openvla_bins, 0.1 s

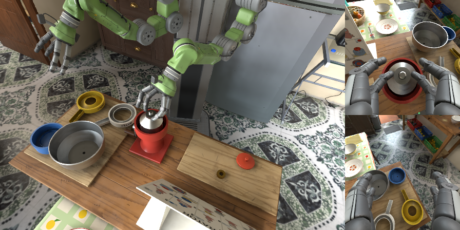R -452 -201 726, -57 80 21, -66 -59 46, 126, tips 18 -74 147, 18 74 147, -18 74 147, -18 -74 147. L -89 -13 745, -53 82 21, -71 -56 43, 69, tips 18 43 147, 18 -43 147, -18 -28 149, -18 29 149. Base. Camera 807, 5 -65 -76

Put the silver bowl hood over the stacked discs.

128 128 128 128 128 128 255 128 128 128 128 128 128 128 128 128 128 128 128 139 125 122 128 125 124 155 128 127 128 128 130 128 128 126 127 128 130 127 128 128 128
